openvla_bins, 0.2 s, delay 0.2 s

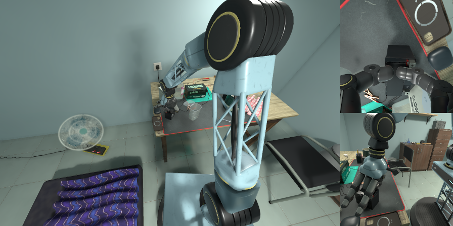R -2 -15 895, 2 56 83, -89 -36 27, 3, tips 0 -16 158, 30 123 159, 0 9 160, -30 124 157. Base. Head 2 48. Camera 1498, 0 -67 -74

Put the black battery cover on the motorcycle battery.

129 120 130 124 122 131 19 128 128 128 128 128 128 128 128 128 128 128 128 128 128 128 128 128
